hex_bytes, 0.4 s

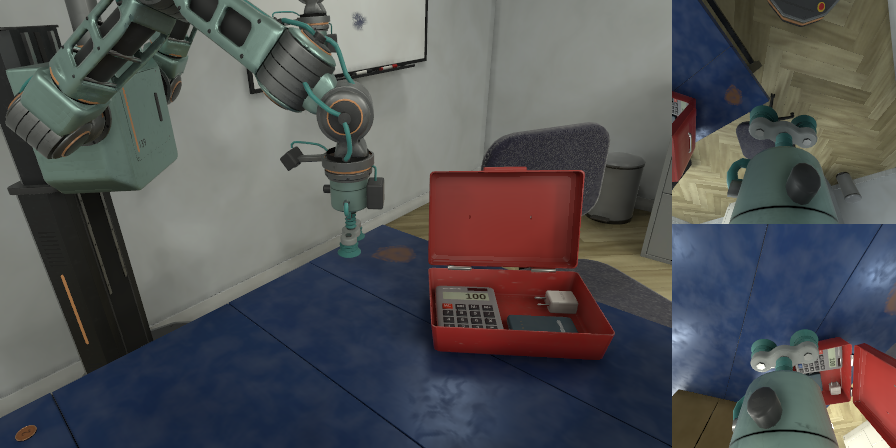R 4 304 577, -1 100 0, 17 0 99, 40. L -48 139 1034, 0 100 0, 3 0 100, 40. Camera 1228, -3 43 90, 100 6 0

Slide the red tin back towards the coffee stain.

done
